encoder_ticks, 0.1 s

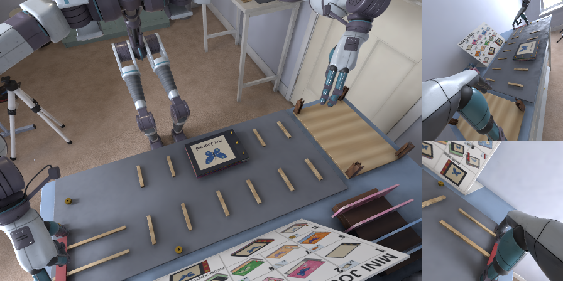R joints 112 61 -77 92 64 -60 34, 863 -404 822, -2 -1 -100, 100 1 -2, 85, tips 19 -4 154, 30 52 80, 6 151 150. L joints 104 76 -55 93 103 -71 -29, 732 490 942, -1 0 -100, -72 69 0, 119, tips 22 14 152, 30 -130 154, 6 -130 154. Torso joints 290. Base. Camera 1129 -99 1449, -56 23 -80, 41 91 -3
3320,2746,1172,3095,2776,1363,2435,85,19,-4,154,30,52,80,6,151,150,3232,2908,1417,3111,3220,1236,1719,119,22,14,152,30,-130,154,6,-130,154,290,0,0,2048

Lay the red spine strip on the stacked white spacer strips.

3320,2749,1175,3100,2773,1366,2436,93,16,-11,152,30,51,80,6,151,151,3232,2908,1417,3112,3219,1236,1720,119,22,14,152,30,-130,154,6,-130,154,290,0,0,2048
